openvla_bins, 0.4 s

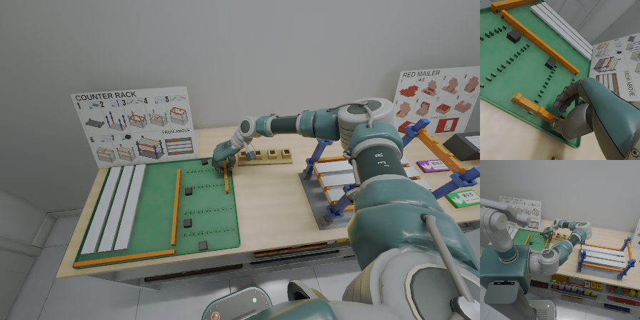R -60 34 762, 1 62 78, -99 10 -7, 17, tips 15 31 124, 23 63 125, 6 63 125, -10 40 66, -21 39 59. Base. Head -19 52. Camera 1535, 0 -61 -79

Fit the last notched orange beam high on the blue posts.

128 130 130 128 128 128 45 128 128 128 128 128 128 128 128 128 128 128 128 128 128 128 128 128 128 128 128
